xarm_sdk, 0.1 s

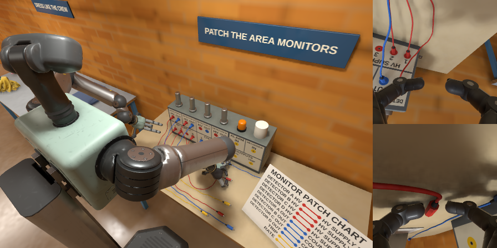R 549 -258 5, 38 -44 -81, 85 51 12, 26, tips 0 -22 128, 23 103 129, 0 21 131, -23 101 130. L 486 282 212, 56 12 -82, -27 96 -5, 27, tips 0 23 129, 23 -100 131, 0 -22 130, -23 -103 129. Base. Camera -71 -537 1071, 55 49 -68, 59 -80 -9
right.set_servo_cartesian([549.2, -257.6, 4.8, 171.6, 34.7, 115.8])
right.set_gripper_position(177)
right.move_thumb(0.0, -22.4, 127.8)
right.move_index(23.0, 102.8, 129.0)
right.move_middle(0.0, 21.5, 130.7)
right.move_ring(-23.0, 101.3, 130.4)
left.set_servo_cartesian([486.3, 281.7, 212.1, -176.8, 34.9, -162.4])
left.set_gripper_position(181)
left.move_thumb(0.0, 23.1, 129.0)
left.move_index(23.0, -100.4, 131.1)
left.move_middle(0.0, -21.5, 130.3)
left.move_ring(-23.0, -102.6, 129.1)
base.move(0.0, 0.0, 0.0)

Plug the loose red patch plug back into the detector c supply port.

right.set_servo_cartesian([547.8, -254.7, 0.2, 171.0, 34.7, 115.0])
right.set_gripper_position(127)
right.move_thumb(0.0, -19.5, 128.8)
right.move_index(23.0, 102.0, 129.6)
right.move_middle(0.0, 16.4, 130.7)
right.move_ring(-23.0, 102.2, 129.7)
left.set_servo_cartesian([486.5, 281.8, 212.1, -176.8, 34.9, -162.4])
left.set_gripper_position(184)
left.move_thumb(0.0, 23.7, 129.1)
left.move_index(23.0, -103.9, 127.7)
left.move_middle(0.0, -22.0, 131.0)
left.move_ring(-23.0, -103.4, 129.1)
